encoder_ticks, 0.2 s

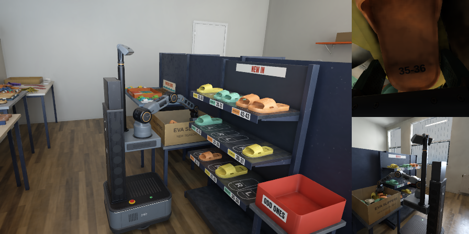R joints -20 63 59 -4 52 -141, 649 200 670, 13 -2 -99, -29 -96 -2, 94. Torso joints 326. Base. Camera -403 -1671 1375, 39 88 -27, 92 -40 3
1824,2762,2717,2000,2639,447,94,326,0,0,2048

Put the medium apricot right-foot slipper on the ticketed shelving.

1824,2786,2703,2000,2629,448,94,326,0,0,2048
